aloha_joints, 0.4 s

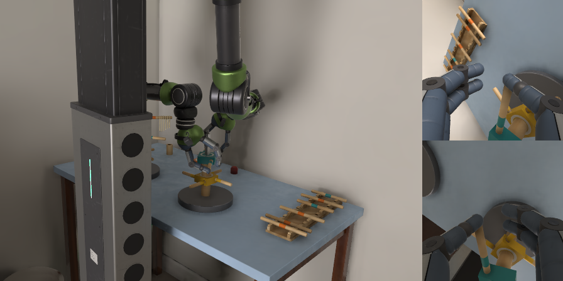R joints -32 10 75 59 -96 81, 361 120 164, -22 25 -94, 63 -70 -34, 24, tips 0 -21 145, 12 20 147, -12 20 147. L joints -78 -22 115 1 -93 31, 187 -79 182, 43 -47 -77, -54 55 -64, 24, tips 0 22 146, 12 -19 146, -12 -20 147. Torso joints 817. Base. Camera -593 -967 582, 63 73 -26, 76 -65 4
[-1.363, -0.383, 2.013, 0.019, -1.628, 0.549, 0.19, 0.000, 0.022, 0.146, 0.012, -0.019, 0.146, -0.012, -0.020, 0.147, -0.561, 0.178, 1.311, 1.026, -1.674, 1.407, 0.19, 0.000, -0.021, 0.145, 0.012, 0.020, 0.147, -0.012, 0.020, 0.147, 0.817, 0.000, 0.000, 0.000]

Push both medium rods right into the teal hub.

[-1.387, -0.374, 2.002, 0.006, -1.636, 0.570, 0.18, 0.000, 0.020, 0.145, 0.012, -0.019, 0.146, -0.012, -0.020, 0.147, -0.565, 0.198, 1.279, 1.024, -1.679, 1.401, 0.20, 0.000, -0.022, 0.145, 0.012, 0.020, 0.147, -0.012, 0.021, 0.147, 0.817, 0.000, 0.000, 0.000]
